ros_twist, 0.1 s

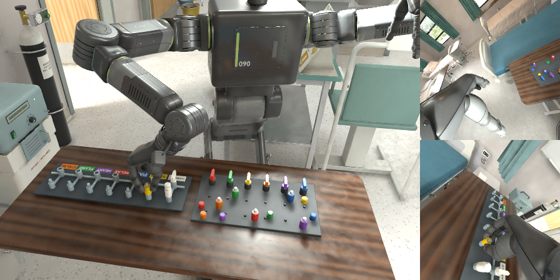R 444 -335 922, 0 -1 -100, -40 -92 0, 6, tips 13 35 124, 25 56 125, 6 56 125, -10 41 58, -21 40 53. L 353 269 1225, 0 0 -100, -100 0 0, 96, tips 15 12 123, 21 -106 124, 4 -106 125, -13 -107 122, -28 -104 102. Base. Camera 1052 -239 1476, -82 8 -57, 9 100 0

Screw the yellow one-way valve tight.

right_twist: {linear: {x: 0.003, y: -0.001, z: 0.001}, angular: {x: -0.06, y: 0.03, z: -2.10}}
right_gripper: {position: 0.000}
right_thumb: {thumb_x: 0.009, thumb_y: -0.008, thumb_z: 0.000}
right_index: {index_x: 0.000, index_y: 0.000, index_z: 0.000}
right_middle: {middle_x: 0.000, middle_y: 0.000, middle_z: 0.000}
right_ring: {ring_x: 0.001, ring_y: 0.006, ring_z: -0.014}
right_little: {little_x: -0.005, little_y: 0.010, little_z: -0.017}
left_twist: {linear: {x: 0.003, y: -0.002, z: 0.000}, angular: {x: 0.00, y: 0.00, z: 0.00}}
left_gripper: {position: 0.096}
left_thumb: {thumb_x: 0.000, thumb_y: 0.000, thumb_z: 0.000}
left_index: {index_x: 0.000, index_y: 0.000, index_z: 0.000}
left_middle: {middle_x: 0.000, middle_y: 0.000, middle_z: 0.000}
left_ring: {ring_x: 0.000, ring_y: 0.000, ring_z: 0.000}
left_little: {little_x: 0.000, little_y: 0.000, little_z: 0.000}
cmd_vel: {linear: {x: 0.000, y: 0.000}, angular: {z: 0.00}}
